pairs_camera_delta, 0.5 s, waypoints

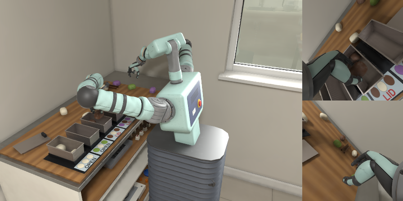R -121 -167 1740, 0 88 47, -91 -19 36, 25, tips 13 14 104, 13 66 105, 5 36 62. L -297 69 1412, 38 89 26, 81 -19 -55, 23, tips 13 -14 104, 12 -61 105, 6 -37 56. Base. Camera 849, -1 -88 -47

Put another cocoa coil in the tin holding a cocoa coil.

R: position x=+0 y=+0 z=-1 rotation rx=-0.1 ry=+0.4 rz=+0.3 thumb thumb_x=+0 thumb_y=+0 thumb_z=+0 index index_x=+0 index_y=+0 index_z=+0 middle middle_x=+0 middle_y=+0 middle_z=+0 | L: position x=+6 y=+33 z=+15 rotation rx=+0.4 ry=-0.6 rz=+0.0 grip=-14 thumb thumb_x=+0 thumb_y=-4 thumb_z=-1 index index_x=+1 index_y=+5 index_z=-1 middle middle_x=+0 middle_y=+0 middle_z=+0 | base forward=+0 left=+0 turn_left=+0.1
